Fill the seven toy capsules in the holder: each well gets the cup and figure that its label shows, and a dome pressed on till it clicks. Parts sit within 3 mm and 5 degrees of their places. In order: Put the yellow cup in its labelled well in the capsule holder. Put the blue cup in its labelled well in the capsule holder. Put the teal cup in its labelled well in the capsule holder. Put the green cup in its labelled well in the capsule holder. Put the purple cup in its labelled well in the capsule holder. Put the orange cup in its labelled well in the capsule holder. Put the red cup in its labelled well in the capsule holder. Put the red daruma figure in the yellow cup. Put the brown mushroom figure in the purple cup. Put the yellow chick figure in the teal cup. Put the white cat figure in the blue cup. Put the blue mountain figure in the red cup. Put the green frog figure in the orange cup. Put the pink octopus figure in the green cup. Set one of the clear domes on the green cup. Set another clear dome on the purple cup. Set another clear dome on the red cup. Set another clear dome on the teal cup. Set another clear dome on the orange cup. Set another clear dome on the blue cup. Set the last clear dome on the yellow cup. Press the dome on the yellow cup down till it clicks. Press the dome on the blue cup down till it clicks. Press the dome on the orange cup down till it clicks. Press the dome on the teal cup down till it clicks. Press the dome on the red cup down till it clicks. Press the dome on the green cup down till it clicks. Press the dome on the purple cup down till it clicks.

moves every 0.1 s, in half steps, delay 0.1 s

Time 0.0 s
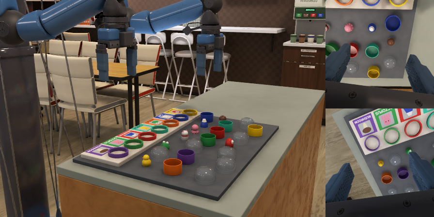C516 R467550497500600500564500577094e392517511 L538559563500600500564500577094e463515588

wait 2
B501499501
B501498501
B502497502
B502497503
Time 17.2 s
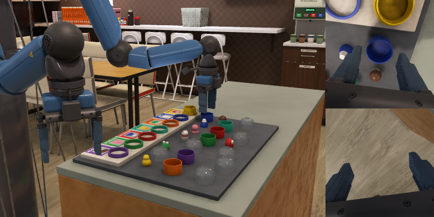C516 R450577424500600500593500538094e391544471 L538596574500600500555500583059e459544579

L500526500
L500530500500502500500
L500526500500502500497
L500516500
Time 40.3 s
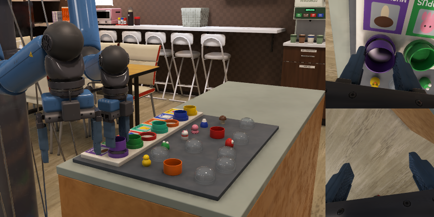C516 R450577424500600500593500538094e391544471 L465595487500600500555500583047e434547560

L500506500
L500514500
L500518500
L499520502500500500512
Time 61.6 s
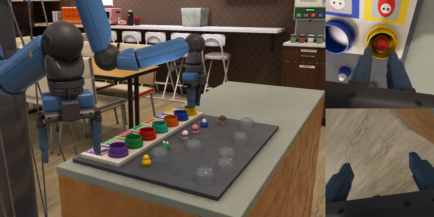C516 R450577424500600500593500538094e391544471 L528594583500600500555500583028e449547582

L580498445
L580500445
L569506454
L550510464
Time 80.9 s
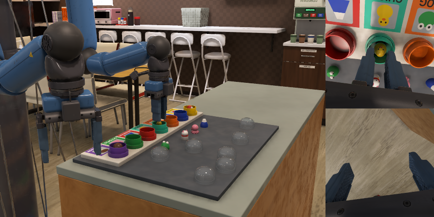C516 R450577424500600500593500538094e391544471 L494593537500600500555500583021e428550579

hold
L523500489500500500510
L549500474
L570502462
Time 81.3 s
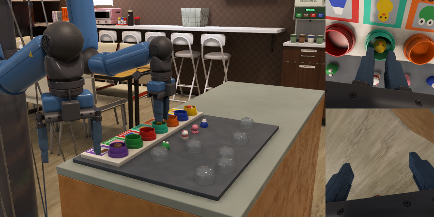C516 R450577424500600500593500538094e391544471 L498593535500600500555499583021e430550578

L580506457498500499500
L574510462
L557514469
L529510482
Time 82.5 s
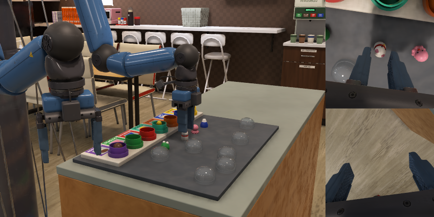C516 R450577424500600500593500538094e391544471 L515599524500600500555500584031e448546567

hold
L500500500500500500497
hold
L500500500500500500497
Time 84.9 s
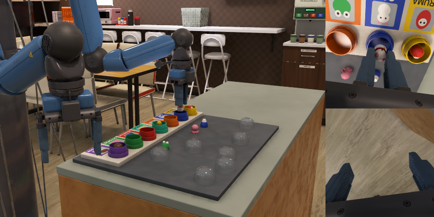C516 R450577424500600500593500538094e391544471 L514589569499600500555500583019e437549580

L500526500
L500520500
L500512500
L500506500500500500505
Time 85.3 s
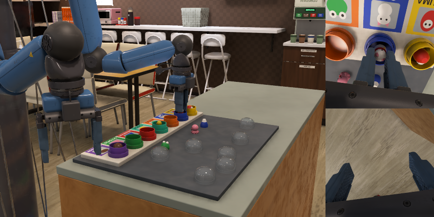C516 R450577424500600500593500538094e391544471 L514595569499600500555501583019e436549580

hold
hold
hold
hold
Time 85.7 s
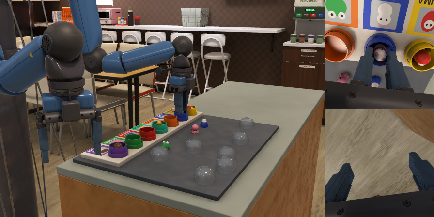C516 R450577424500600500593500538094e391544471 L514595569499600500555501583024e436549580

hold
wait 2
L500488500
L499480502
L502486511499500497500
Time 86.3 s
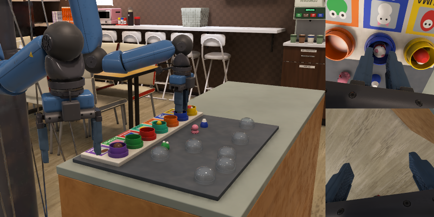C516 R450577424500600500593500538094e391544471 L514594569499600500555500583024e436549580

L506496519
L506498519
L506500513
L502506507
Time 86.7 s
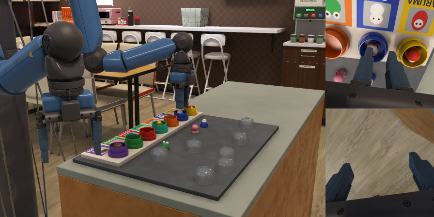C516 R450577424500600500593500538094e391544471 L515592573500600499555500583024e436549580

L499510502
L498510499
L500506500
L502502501
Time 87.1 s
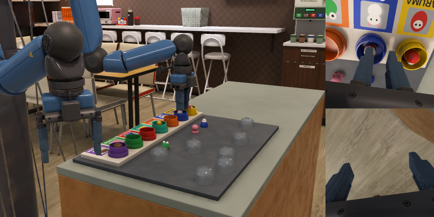C516 R450577424500600500593500538094e391544471 L515594573500600499555500583024e436549580

L503502499
L504502499
hold
hold
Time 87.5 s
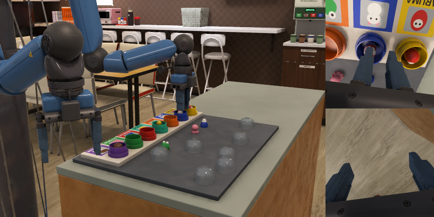C516 R450577424500600500593500538094e391544471 L516594573500600499555500583024e437549580

hold
L500494500
L499486497
L492488487
L485492476
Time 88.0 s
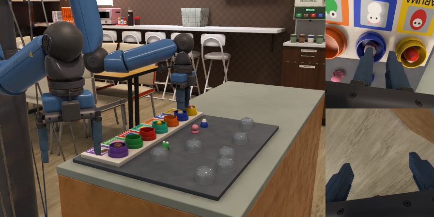C516 R450577424500600500593500538094e391544471 L516593573500600499555500583024e437549580

L487496481
hold
hold
hold
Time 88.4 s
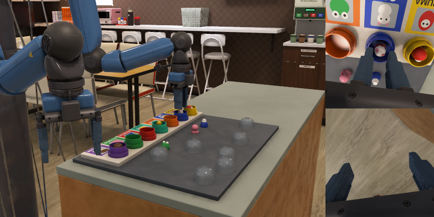C516 R450577424500600500593500538094e391544471 L513592569500600500555500583024e436549580

L521500488500500500514
L545500473
L568502462
L579506455
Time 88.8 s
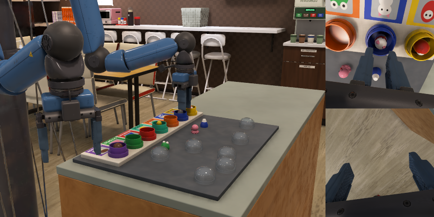C516 R450577424500600500593500538094e391544471 L518592567500600500555500583024e440549579

L569514458
L553520469500500500500
L529514484
hold
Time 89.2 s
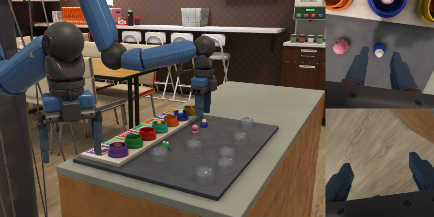C516 R450577424500600500593500538094e391544471 L533595558500600500555500583038e455545575

hold
hold
L500516500
L500532500
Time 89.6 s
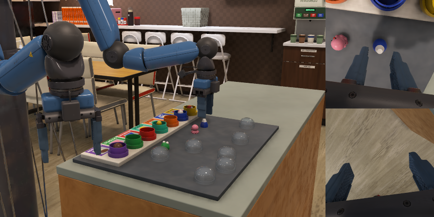C516 R450577424500600500593500538094e391544471 L534596557500600500555500583038e456544575

L498536499
L498532499500500500497
L499520502500500500496
L499508502
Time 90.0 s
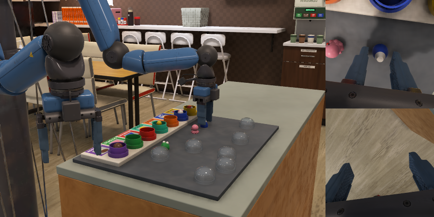C516 R450577424500600500593500538094e391544471 L534603557500600500555500583038e456544575

L500500500500500500497
hold
L500500500500500500497
hold
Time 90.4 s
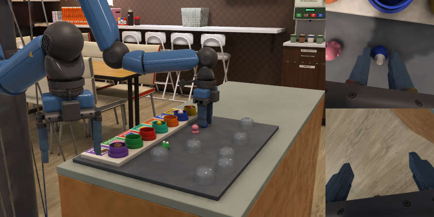C516 R450577424500600500593500538094e391544471 L534604557500600500555500583032e456544575

L500500500500500500497
L500498500
hold
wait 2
L495476496500500500496
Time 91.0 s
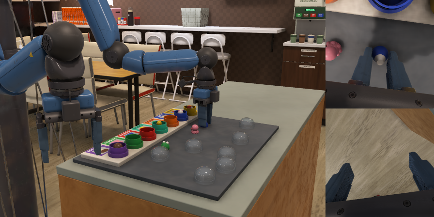C516 R450577424500600500593500538094e391544471 L534604557500600500555500583027e456544575

L485452489500500500509
L464444475
L444446460
L429460446500500500500
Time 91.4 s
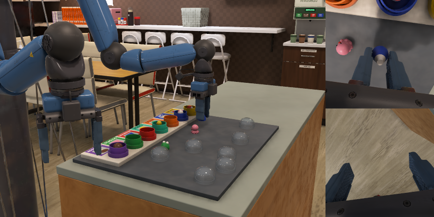C516 R450577424500600500593500538094e391544471 L530596555500600500555500583026e453545574

L423476440
L419488439
L419494439
L419500439
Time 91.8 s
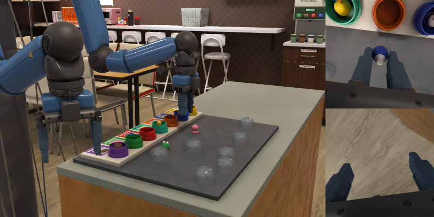C516 R450577424500600500593500538094e391544471 L514589542501600500555499583027e442548574

L418502438
L418504438
L421508441
L435514450
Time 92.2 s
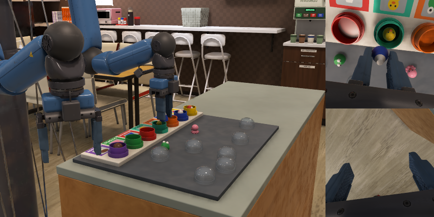C516 R450577424500600500593500538094e391544471 L496590528501600500555499583027e433549575

L450520462
L474514478
hold
L500500500
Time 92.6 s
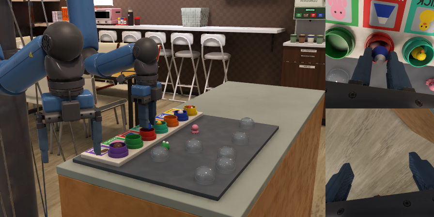C516 R450577424500600500593500538094e391544471 L485593520501600500555500583027e430550576

hold
L500500500
L500504500
L500510500
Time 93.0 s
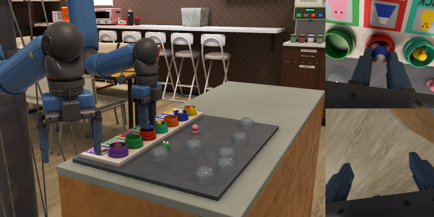C516 R450577424500600500593500538094e391544471 L485593520500600500555500583027e430550576

L500510500
L500508500
hold
L500502500500500500510
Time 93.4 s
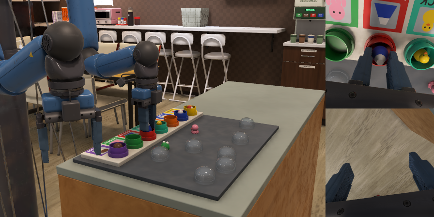C516 R450577424500600500593500538094e391544471 L485595520500600500555500583027e430550576

L500500500500500500505
hold
hold
hold
